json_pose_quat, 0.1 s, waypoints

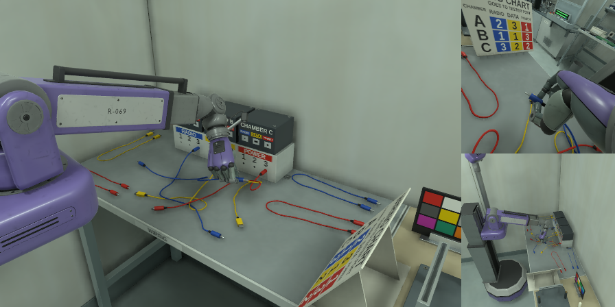R 556 -66 859, 22 -22 -95, -75 -66 -2, 0, tips 18 36 104, 19 59 104, 7 33 73, -8 30 66, -17 31 59. Base. Camera -95 -701 1423, 62 63 -46, 70 -71 -2
{"arm": {"position": [0.556, -0.066, 0.859], "rotation": [0.055, 0.898, -0.410, 0.150], "gripper": 0.000, "thumb": [0.018, 0.036, 0.104], "index": [0.019, 0.059, 0.104], "middle": [0.007, 0.033, 0.073], "ring": [-0.008, 0.030, 0.066], "little": [-0.017, 0.031, 0.059]}, "base": [0.000, 0.000, 0.000]}

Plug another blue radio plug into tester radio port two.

{"arm": {"position": [0.561, -0.005, 0.871], "rotation": [0.046, 0.926, -0.338, 0.159], "thumb": [0.018, 0.041, 0.101], "index": [0.020, 0.052, 0.100], "middle": [0.007, 0.033, 0.072], "ring": [-0.008, 0.030, 0.064], "little": [-0.016, 0.031, 0.058]}}
